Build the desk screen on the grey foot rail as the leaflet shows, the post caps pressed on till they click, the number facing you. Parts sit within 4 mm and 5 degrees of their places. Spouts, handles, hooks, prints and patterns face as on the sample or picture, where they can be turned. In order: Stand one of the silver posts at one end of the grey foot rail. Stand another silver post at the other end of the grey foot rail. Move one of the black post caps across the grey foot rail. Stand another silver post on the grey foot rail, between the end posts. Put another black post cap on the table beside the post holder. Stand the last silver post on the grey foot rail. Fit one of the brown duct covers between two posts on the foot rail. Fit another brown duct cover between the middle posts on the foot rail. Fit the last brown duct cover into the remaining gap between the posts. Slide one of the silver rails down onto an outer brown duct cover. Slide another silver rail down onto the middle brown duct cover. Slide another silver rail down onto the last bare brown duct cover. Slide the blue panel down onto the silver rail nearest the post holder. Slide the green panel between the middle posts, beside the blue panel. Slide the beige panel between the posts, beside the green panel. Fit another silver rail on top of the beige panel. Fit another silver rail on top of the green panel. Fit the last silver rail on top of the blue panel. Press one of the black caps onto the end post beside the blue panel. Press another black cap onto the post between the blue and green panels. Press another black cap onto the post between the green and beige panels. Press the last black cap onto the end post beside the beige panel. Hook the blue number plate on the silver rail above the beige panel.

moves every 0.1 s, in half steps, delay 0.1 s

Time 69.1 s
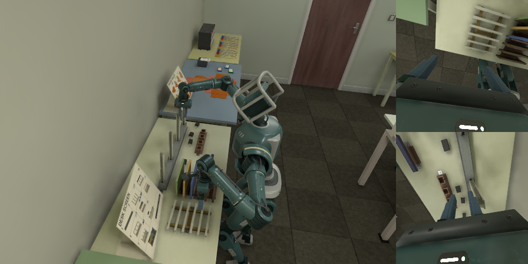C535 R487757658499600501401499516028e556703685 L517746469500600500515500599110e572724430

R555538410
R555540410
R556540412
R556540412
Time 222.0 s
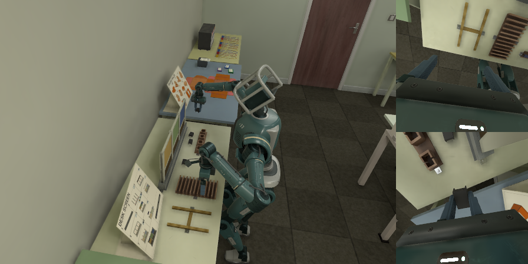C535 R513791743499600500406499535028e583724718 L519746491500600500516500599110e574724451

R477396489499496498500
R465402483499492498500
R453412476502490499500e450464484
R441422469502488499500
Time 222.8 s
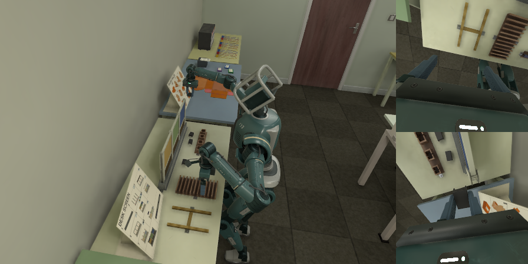C535 R494754733500600500402500522028e564712710 L519746491500600500516500599110e574724451

R465510483501492502500
R483520493
R496516500
hold
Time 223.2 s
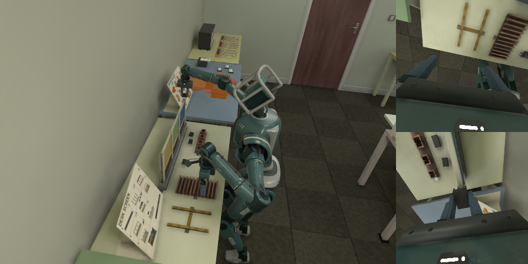C535 R485756729499600500401499516028e556712705 L519746491500600500516500599110e574724451

R500500500
hold
R500502500
R500506500
R500510500
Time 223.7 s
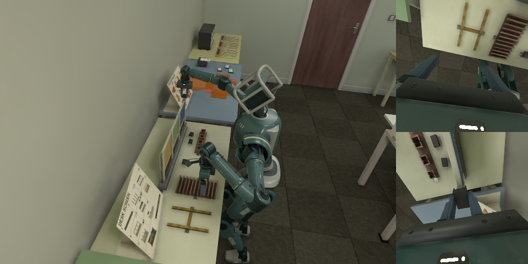C535 R485756729499600500401499516028e556712705 L519746491500600500516500599110e574724451

R500510500
R500510500
R500512500
R501512502
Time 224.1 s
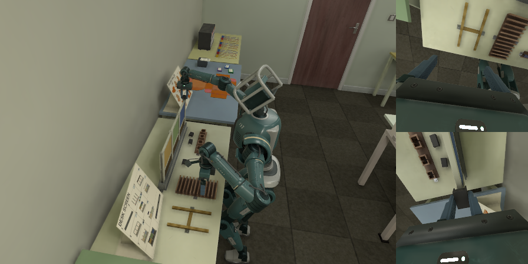C535 R485759729499600500401499516028e556713705 L519746491500600500516500599110e574724451

R501512502
R500510500
R499510498
R500512500
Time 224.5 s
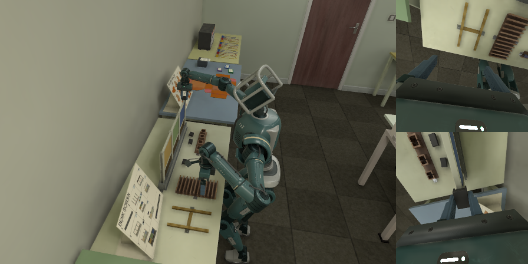C535 R485761729499600500401499516028e556714706 L519746491500600500516500599110e574724451

R500516500
R501522502
R501526502
R501530502
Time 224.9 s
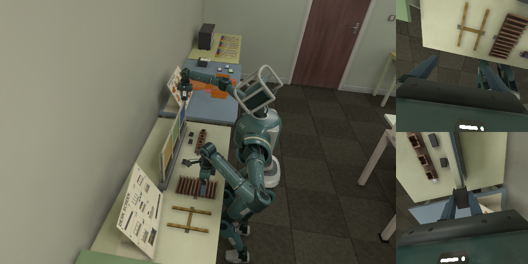C535 R485761729498600500401498516028e556714706 L519746490500600500516500599110e574724451

R501536502
R497504504499500498500
R497502504
hold
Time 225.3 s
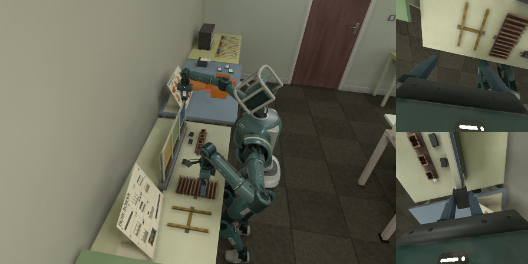C535 R485761729499600500401499516028e556715706 L519746491500600500516500599110e574724451

hold
hold
hold
R500502500500500500514
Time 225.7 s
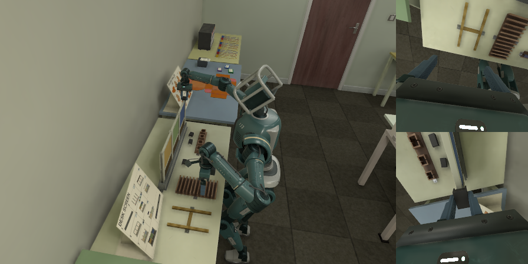C535 R485761729499600500401499516028e556714706 L519746491500600500516500599110e574724451

hold
hold
hold
hold
hold
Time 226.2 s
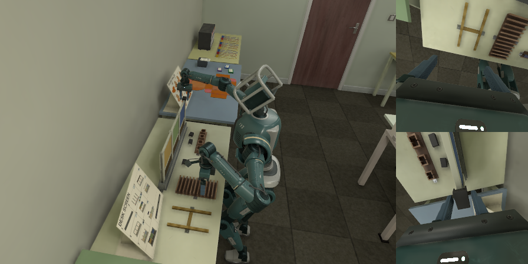C535 R485762729499600500401499516042e556715706 L519746491500600500516500599110e574724451

R500478500
R504456498500500500503
R516446497
R535450494
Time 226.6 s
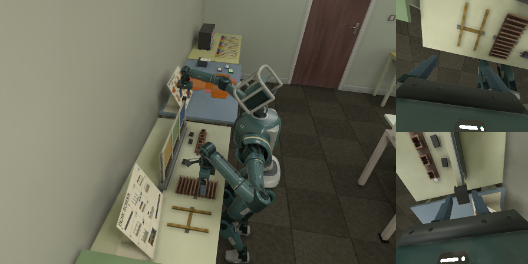C535 R486756729499600500401499516045e556713705 L519746491500600500516500599110e574724451

R565464491
R587480487
R587500482
R572520479499502498500
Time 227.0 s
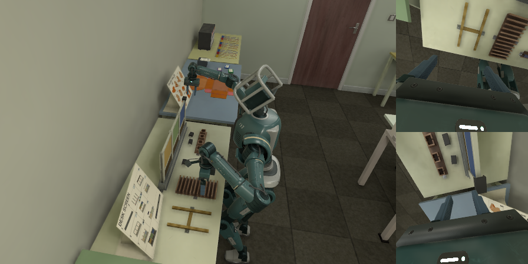C535 R500749727498600500401498516045e570711713 L519746491500600500516500599110e574724451

R546552471499504498500
R522580463499508498500
R501596462499510498500
R488600461499510498500
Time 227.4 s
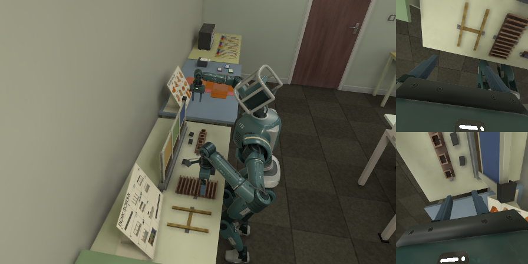C535 R509762720499600501402499520045e583717717 L519746491500600500516500599110e574724451

R482602462500510500500e483514497
R481602465498508501500
R481604469498508501500
R482606471500508500500
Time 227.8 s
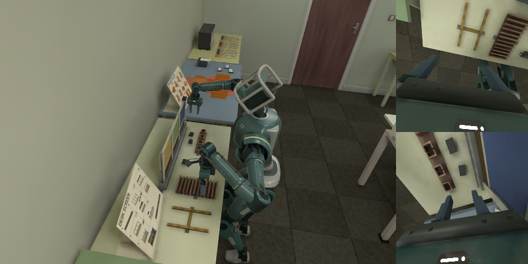C535 R505784712500600500404500527045e580721717 L519746491500600500516500599110e574724451

R486604476501506502500
R488602479501506502500
R491590486
R496576491500502500500
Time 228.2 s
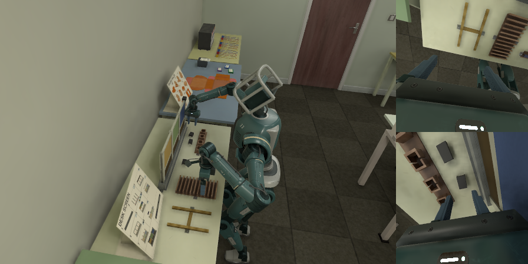C535 R501807707500600501405499532045e573727715 L519746491500600500516500599110e574724451

R498554496e480514492
R499536498
R497516499
R500506500
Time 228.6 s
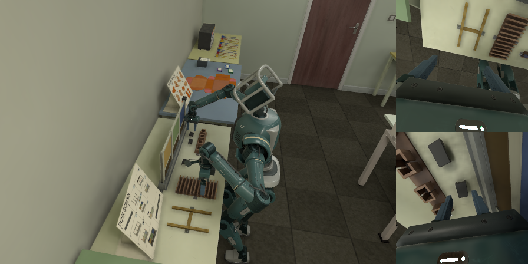C535 R501817706500600501405500532045e569731713 L519746491500600500516500599110e574724451

hold
hold
R500516500
R499532498
R499544498
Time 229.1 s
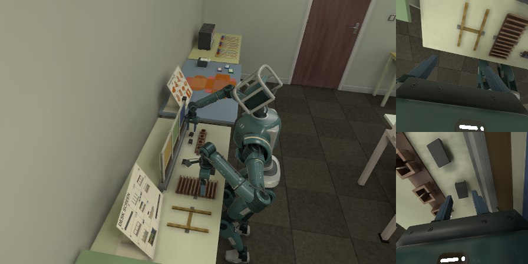C535 R501819706499600501405499532045e569732713 L519746491500600500516500599110e574724451

R500546500
R502538499
R500526500
R498512501
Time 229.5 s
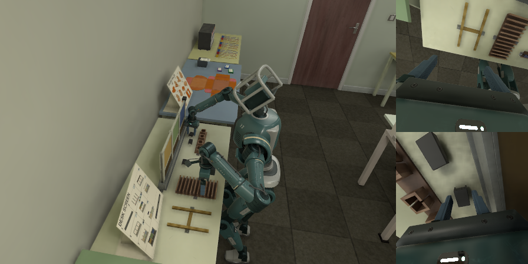C535 R501828706500600501405500532045e566736711 L519746491500600500516500599110e574724451

hold
hold
R500500500500500500460
R500500500500500500460
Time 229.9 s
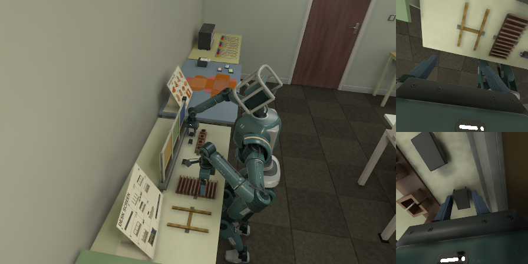C535 R501830706500600501405499532045e566737710 L519746491500600500516500599110e574724451

R500500500500500500460
R500500500500500500466
hold
hold
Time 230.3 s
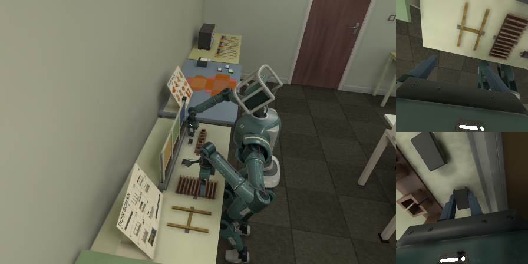C535 R501830706500600501405499532028e566737710 L519746491500600500516500599110e574724451

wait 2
R502478499
R502452499
R498424501
R498406501
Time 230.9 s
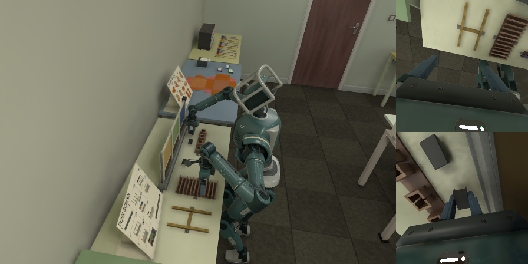C535 R501823706499600501405499532028e567735712 L519746491500600500516500599110e574724451

R500396500
R502392499
R500390500e518462509
R500392500e515460504
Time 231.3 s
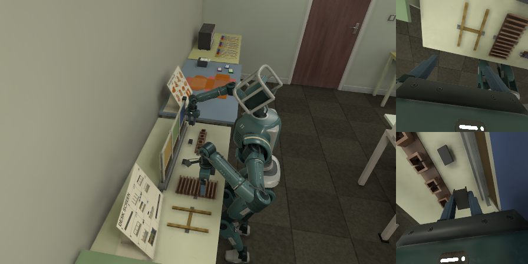C535 R501800706499600501405499532028e573727715 L519746491500600500516500599110e574724451

R499392498
R498392496
R494394492
R486396485500498500500
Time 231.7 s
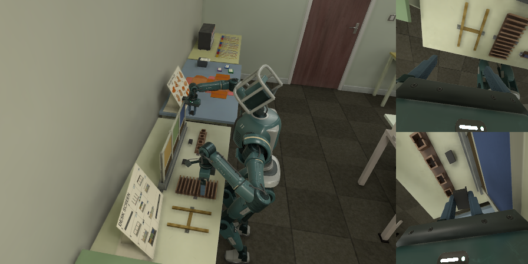C535 R501776706499600501405499532028e575720716 L519746491500600500516500599110e574724451

R474402470500494500500
R466412457500492500500
R453432439499490498500
R443454428500490500500e430470461
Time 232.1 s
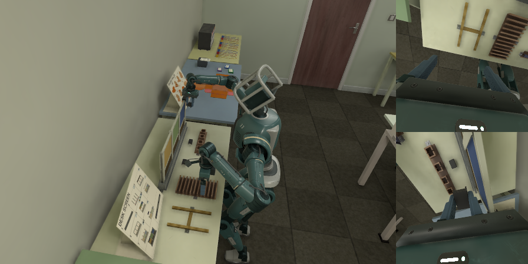C535 R495756698499600500404499528028e570713713 L519746491500600500516500599110e574724451

R437476420500488500500e426476453
R435492420500488500500e429486450
R444508429500488500500e440494454
R456520446501490502500
